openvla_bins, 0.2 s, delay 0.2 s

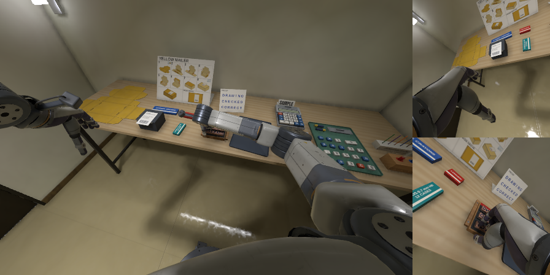R -1 -34 753, 0 67 74, 26 -72 65, 13, tips 15 26 125, 15 66 125, 7 43 74, -10 40 66, -21 39 60. L -374 -1 439, 0 69 73, 26 70 -66, 96, tips 15 12 123, 21 -106 124, 4 -106 125, -13 -107 122, -28 -104 102. Base. Camera 574, 0 -69 -72

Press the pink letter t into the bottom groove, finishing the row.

141 121 108 128 128 128 116 128 128 128 128 125 128 128 128 128 128 128 128 128 128 128 128 128 128 128 128 128 255 128 128 128 128 128 128 128 128 128 128 128 128 128 128 128 128 128 128
